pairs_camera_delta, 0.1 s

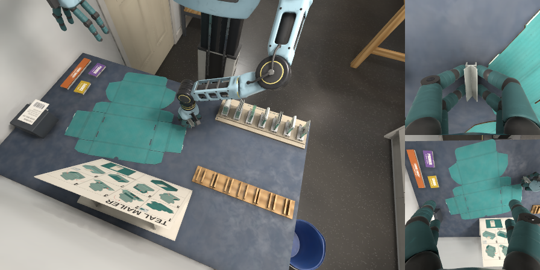R -377 -339 623, -2 43 90, 94 32 -14, 112, tips 19 -66 131, 19 66 131, -19 66 131, -19 -66 131. L -61 -63 922, -2 44 90, -87 43 -23, 10, tips 19 11 130, 19 -15 131, -19 -14 131, -19 13 130. Base. Camera 830, 2 -43 -90

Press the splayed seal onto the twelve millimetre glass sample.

R: position x=+0 y=+0 z=+0 rotation rx=+0.0 ry=-0.1 rz=+0.0 index index_x=+0 index_y=+0 index_z=+0 middle middle_x=+0 middle_y=+0 middle_z=+0 ring ring_x=+0 ring_y=+0 ring_z=+0 | L: position x=+21 y=-7 z=-27 rotation rx=+0.0 ry=+1.4 rz=+2.7 grip=-10 thumb thumb_x=+0 thumb_y=-24 thumb_z=-15 index index_x=+0 index_y=+38 index_z=-26 middle middle_x=+0 middle_y=+39 middle_z=-28 ring ring_x=+0 ring_y=-37 ring_z=-26 | base forward=+0 left=+0 turn_left=+0.0
